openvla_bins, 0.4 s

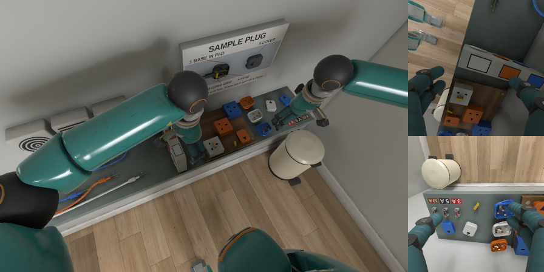R 286 -58 645, 5 33 94, -91 41 -10, 97, tips 0 -59 145, 12 55 146, -12 55 146. L -57 22 558, -12 42 90, -64 -72 25, 96, tips 0 59 146, 12 -54 147, -12 -54 147. Base. Camera 633, 5 -48 -88

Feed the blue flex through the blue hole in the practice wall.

82 138 155 147 137 123 140 128 136 128 128 116 128 128 116 128 60 150 116 124 142 149 138 128 120 128 128 140 119 128 140 118 128 128 128
